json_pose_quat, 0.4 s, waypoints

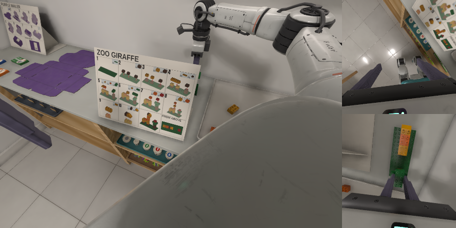R 517 -492 107, 0 -1 -100, 62 -78 1, 30. L 345 139 294, 0 0 -100, 0 -100 0, 128. Base. Head -37 52. Camera 129 -45 497, 50 -38 -78, -60 -80 0
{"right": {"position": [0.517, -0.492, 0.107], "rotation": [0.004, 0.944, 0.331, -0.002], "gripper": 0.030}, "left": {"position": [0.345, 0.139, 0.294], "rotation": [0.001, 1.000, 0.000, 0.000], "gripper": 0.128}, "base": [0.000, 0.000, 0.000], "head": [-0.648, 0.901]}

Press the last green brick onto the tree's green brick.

{"right": {"position": [0.517, -0.492, 0.111], "rotation": [0.000, 0.945, 0.328, -0.001], "gripper": 0.020}, "left": {"position": [0.346, 0.138, 0.295], "rotation": [0.000, 1.000, 0.000, 0.000]}, "head": [-0.647, 0.901]}
